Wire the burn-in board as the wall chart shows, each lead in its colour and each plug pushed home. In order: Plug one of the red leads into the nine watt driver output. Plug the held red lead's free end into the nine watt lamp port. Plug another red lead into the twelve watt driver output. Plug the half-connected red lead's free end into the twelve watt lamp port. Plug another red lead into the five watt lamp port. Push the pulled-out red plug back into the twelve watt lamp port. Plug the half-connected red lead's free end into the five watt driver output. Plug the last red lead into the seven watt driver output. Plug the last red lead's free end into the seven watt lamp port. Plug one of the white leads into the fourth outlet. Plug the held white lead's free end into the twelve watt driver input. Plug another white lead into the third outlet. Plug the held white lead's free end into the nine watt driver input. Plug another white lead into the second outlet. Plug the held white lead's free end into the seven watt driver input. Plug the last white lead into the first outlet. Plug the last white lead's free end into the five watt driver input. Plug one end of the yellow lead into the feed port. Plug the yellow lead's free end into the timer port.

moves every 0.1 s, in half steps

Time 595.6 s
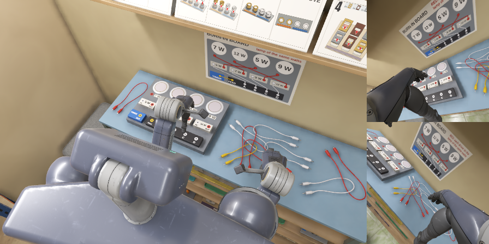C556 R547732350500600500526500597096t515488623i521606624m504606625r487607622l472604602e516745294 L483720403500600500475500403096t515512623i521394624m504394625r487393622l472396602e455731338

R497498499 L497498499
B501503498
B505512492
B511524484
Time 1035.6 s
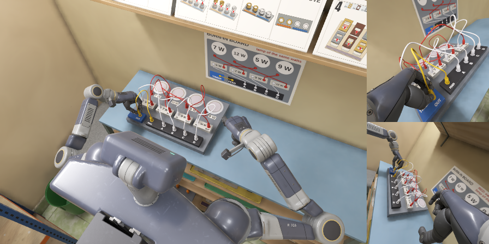C556 R522733390490595528466470589041t515508617i515585618m507544574r490540566l479539559e582729301 L418773454526595481422509438003t514464624i525444625m506448624r490457556l478458551e359749380

R610506435501524502500
R610506435503524501500e465542390
R610508438502524499500e460536400
R610508438502524499500e454536413 Li496511496m501500500
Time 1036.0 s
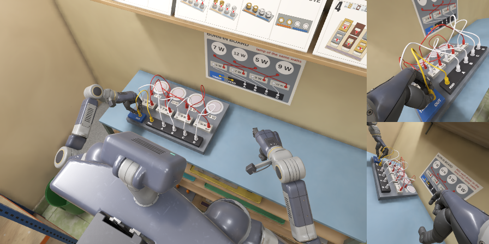C556 R549735375495595532486468594041t515508617i515585618m507544574r490540566l479539559e574739276 L418773454526595481422509438003t515464624i525444625m506448624r490457556l478458551e359749380

R609508436502524499500e452534429
R607508437502524499500e455528441
R597506443502522499500e462520457
R583504452500518500500e472514470
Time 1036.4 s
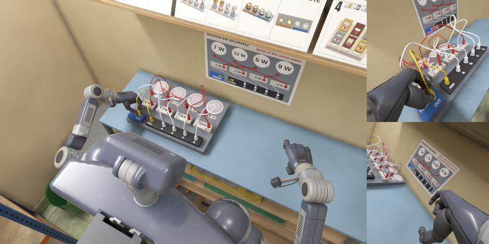C556 R570736363500594534500466594041t515508617i515585618m507544574r490540566l479539559e564746262 L418773454526595481422509438003t516464624i524443626m506448624r490457556l478458551e359749380

R556504466500512500500e481506481
R534502479500508500500
R514500489 Lt502488496
hold
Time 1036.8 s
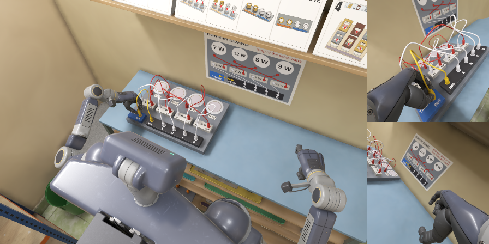C556 R579737358502594534507466594041t515508617i515585618m507544574r490540566l479539559e561747259 L418773454526595481422509438003t516464624i524443626m506448624r490457556l478458551e359749380

hold
hold
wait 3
R498498501
hold
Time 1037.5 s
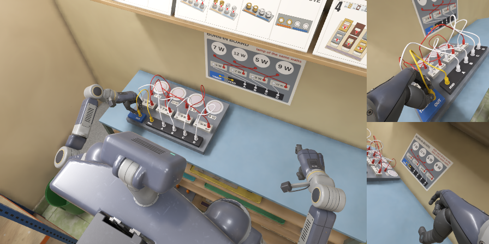C556 R579737358502594534507466594041t515508617i515585618m507544574r490540566l479539559e561747260 L418773454526595481422509438003t515464624i524443626m506448624r490457556l478458551e359749380

hold
hold
L499502498509500504500
L498504497516500507500
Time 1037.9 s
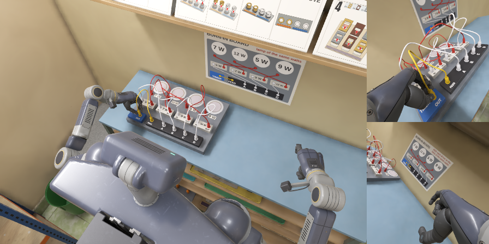C556 R579737358502594534507466594041t515508617i515585618m507544574r490540566l479539559e561747260 L418774454524596485422510438003t515464624i524443626m507448624r490457556l478458551e359749379

L498504497515500505500
L499506498511500503500
L499510498
L499512498
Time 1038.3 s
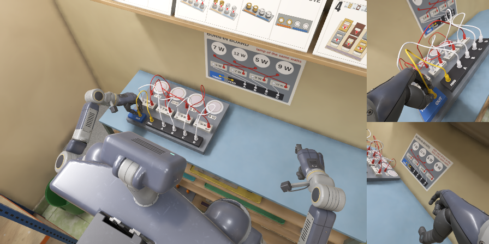C556 R579737358502594534507466594041t515508617i515585618m507544574r490540566l479539559e561747260 L418775454523597492422513439003t515464624i524443626m506448624r490457556l478458551e359751376

R499500498
hold
Lt501488496
hold
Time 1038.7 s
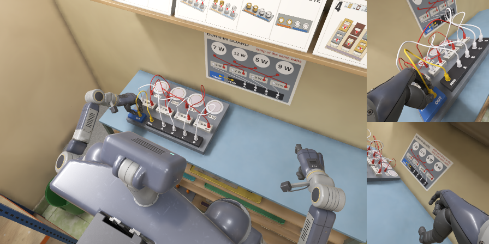C556 R579737358502594534507466594041t515508617i515585618m507544574r490540566l479539559e561747260 L418776454523597492422513439003t515464624i524443626m506448624r490457556l478458551e359752376

L499502498t501486495i497514494
L499506498t502481493i497516493m500503499
L500510496t503480493
L500514496
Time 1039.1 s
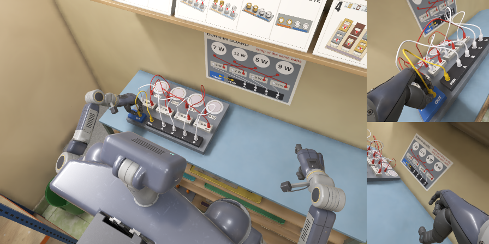C556 R579737358502594534507466594041t515508617i515585618m507544574r490540566l479539559e561747260 L418777454523597492422513439002t514463624i525444626m507447624r490457556l478458551e359752375

L498514497i496516494
L499516498i496517493m499504498
L501518497t503482493
L501516497
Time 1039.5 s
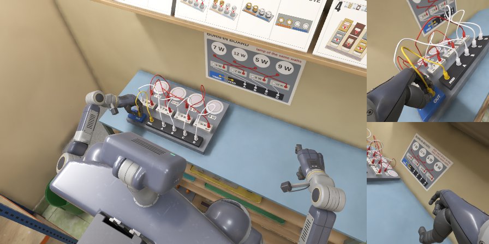C556 R579737358502594534507466594041t515508617i515585618m507544574r490540566l479539559e561747260 L418778454523597492422513439000t513460623i527444626m506449624r490457556l478458551e360753375

L499514498t505484494i493518492
L500514500
L500516500
L500514500t507485495i496518493m501502500
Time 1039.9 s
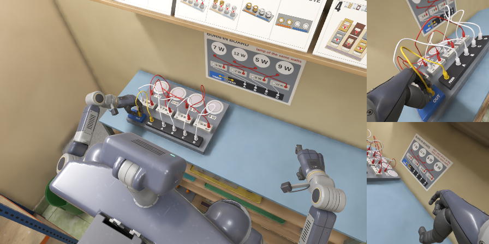C556 R579737358502594534507466594041t515508617i515585618m507544574r490540566l479539559e561747260 L418778454523597492422514439000t513460623i524442626m505449623r490457556l478458551e360753375

L500510500
L500504500
L502498499i495519491m500501499
L502498499
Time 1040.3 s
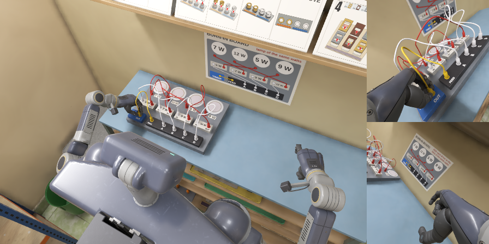C556 R579737358502594534507466594041t515508617i515585618m507544574r490540566l479539559e561747260 L418778454522597492422513439000t514460623i527444626m506449624r490457556l478458551e360753375

Lt506485494i493520490m500501499
hold
Lt504483493i493510496m499506497
Lt504483493i494507498m499507497
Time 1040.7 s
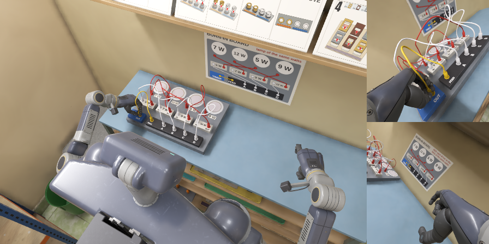C556 R578737358502594534507466594041t515508617i515585618m507544574r490540566l479539559e561747260 L418778454522597491422512439000t512459623i526448624m505449624r490457556l478458551e360753375

Li495507498
Lt505491496i497504498m500501498r500501502l501501501
L498500501t504504500i499495500m501491501r500501503l501502505
L495500503t503514502i499488500m501484502r500502508
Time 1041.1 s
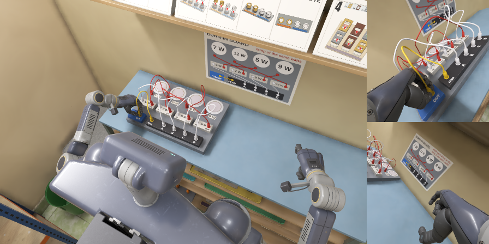C556 R579737358502594534507466594041t515508617i515585618m507544574r490540566l479539559e561747260 L417778454522597491422512439000t514460622i526443625m505447622r490458559l479460554e360753375

L490496511t502516502i499487500m501483503r500501505
L478488525t500512502i498488500m502483503l500500502
R500500500 L462482530t500504501i498493500m501494501r500500502l500500502e491474520
L451482504i499499500m501500500e485480498
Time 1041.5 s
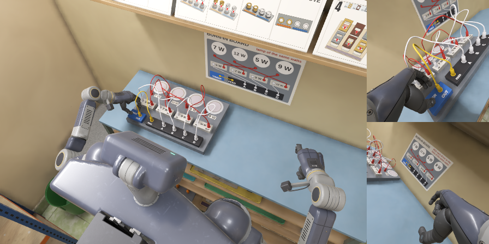C556 R579737358502594534507466594041t515508617i515585618m507544574r490540566l479539559e561747260 L413776458522597491422513439029t515474625i524430625m507430626r490459563l479460557e359750378

L446486472t500499500i500502500m500502500r500500502l500500502e483496468
L446482442r500500502e483506445
L452472426m499501500
L466452436l500501501e498514459
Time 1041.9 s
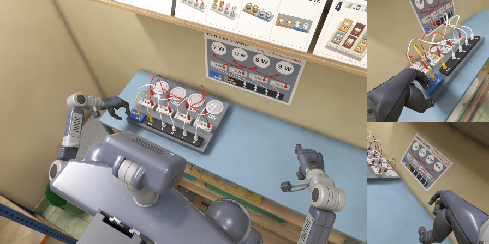C556 R579737358502594534507466594041t515508617i515585618m507544574r490540566l479539559e561747260 L401772448523597492422513439026t515473625i524432625m507432626r490460566l478460559e355751367

L478436457e511518491
L489444478e513514513
L496462493l501500500e511508522
L499482498e507504515
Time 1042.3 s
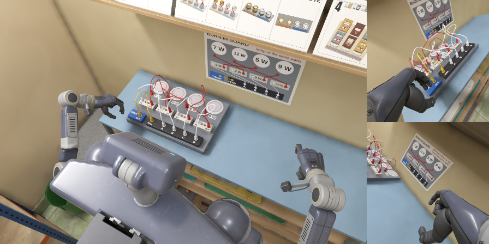C556 R579737358502594534507466594041t515508617i515585618m507544574r490540566l479539559e561747260 L398760442523597492422513439026t515473625i524432625m506433626r490460566l479461560e358754367

hold
hold
hold
hold
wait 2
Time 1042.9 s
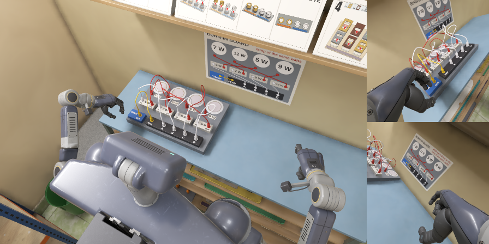C556 R579737358502594534507466594041t515508617i515585618m507544574r490540566l479539559e561747260 L398760442523597492422513439026t515473625i524432625m506433626r490460566l479461560e358754368

hold
L493490497
L485480495
L474464492
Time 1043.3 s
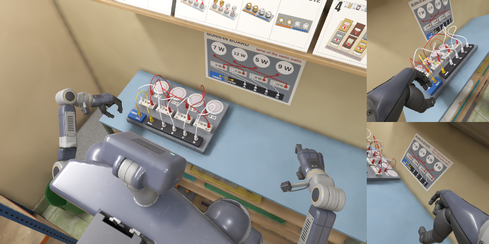C556 R579737358502594534507466594041t515508617i515585618m507544574r490540566l479539559e561747260 L396757441523597491422513439026t515473625i524432625m506433626r490460566l479461560e357753368

L465448489
L457436487
L453432484e475454501
L456434485e476454498
